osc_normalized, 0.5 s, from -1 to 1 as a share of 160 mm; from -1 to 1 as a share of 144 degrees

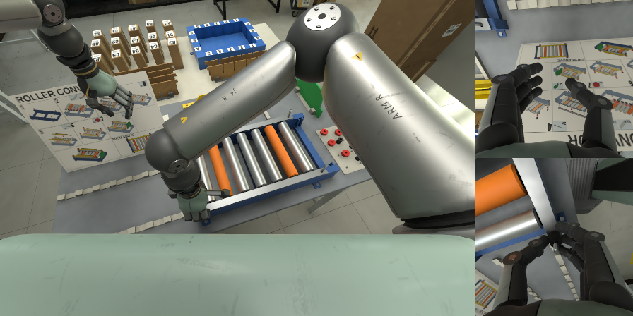R 276 118 103, -5 0 -100, -100 -6 5, 18, tips 0 -16 145, 23 12 146, 0 19 147, -23 12 146. L 568 402 214, 0 0 -100, -18 98 0, 38, tips 0 29 145, 23 -27 147, 0 -27 147, -23 -27 146. Base. Head 0 60. Camera 122 3 679, 50 0 -87, 0 -100 0

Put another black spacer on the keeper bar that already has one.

[0.005, -0.012, 0.138, 0.000, 0.000, 0.000, 0.47, 0.000, -0.054, 0.002, 0.000, 0.069, 0.007, 0.000, 0.043, -0.001, 0.000, 0.069, 0.006, 0.000, 0.000, 0.000, 0.000, 0.000, 0.000, 0.39, 0.000, 0.000, 0.000, 0.000, 0.000, 0.000, 0.000, 0.000, 0.000, 0.000, 0.000, 0.000, 0.000, 0.000, 0.000, 0.000, 0.000]
